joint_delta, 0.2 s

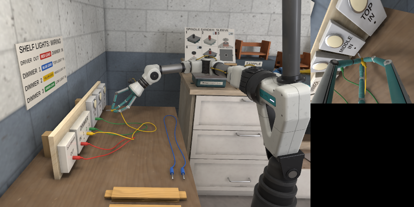R joints 104 78 -96 92 -92 37 2, 744 -411 57, 73 17 -67, -65 -15 -74, 11, tips 0 -10 198, 12 4 199, -12 5 199. Torso joints 185. Base. Camera 542 757 529, -2 -94 -35, -100 1 3

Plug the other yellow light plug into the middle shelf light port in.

R494478503471506490493489t500501500i495499498m505499499 B500500500
